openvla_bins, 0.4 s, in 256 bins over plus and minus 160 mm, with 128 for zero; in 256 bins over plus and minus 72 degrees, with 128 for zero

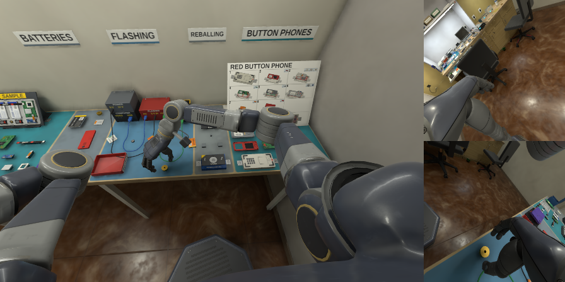R -198 90 620, 0 62 78, -83 43 -34, 56, tips 15 11 124, 24 82 126, 6 82 125, -10 40 66, -21 39 59. L -466 328 173, -2 61 79, 35 -74 57, 96, tips 15 12 123, 21 -106 124, 4 -106 125, -13 -107 122, -28 -104 102. Base. Head -19 52. Camera 591, 0 -62 -79

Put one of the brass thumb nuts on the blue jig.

129 130 131 128 128 128 142 128 130 128 128 126 128 128 126 128 128 128 128 128 128 128 128 128 128 128 128 128 255 128 128 128 128 128 128 128 128 128 128 128 128 128 128 128 128 128 128 128 128
